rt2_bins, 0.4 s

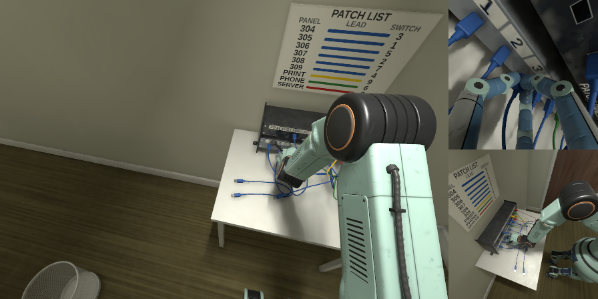R 615 58 87, 83 -11 -55, 13 -92 38, 5, tips 0 -13 147, 4 2 144, -10 10 147. Base. Camera 46 226 758, 61 13 -78, 21 -98 0

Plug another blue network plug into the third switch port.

0 130 128 128 128 128 128 255 128 129 127 127 127 127 129 128 127 128 128 128
